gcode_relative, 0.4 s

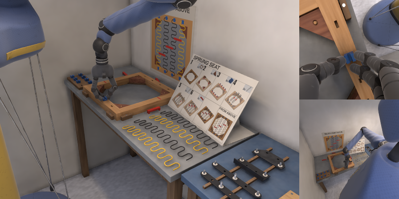R 427 -219 64, 0 1 -100, -68 73 0, 11, tips 0 -18 176, 15 19 178, -15 12 176. Base. Camera -541 -1128 696, 75 49 -45, 55 -84 0

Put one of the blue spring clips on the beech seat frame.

G91 G1 X0.0 Y0.0 Z0.0 A0.0 B0.0 C0.0 S15.7
M100 (thumb) 0.0 -8.3 2.5
M100 (index) 0.0 12.6 3.0
M100 (middle) 0.0 2.4 -0.1
